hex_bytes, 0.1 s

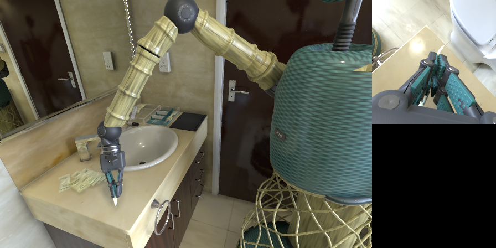R -283 551 557, 8 89 -45, -99 1 -17, 3. Base. Camera 634, -2 45 89, 100 4 0

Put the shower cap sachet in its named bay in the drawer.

8457FA75D7F480081BF8D800800800
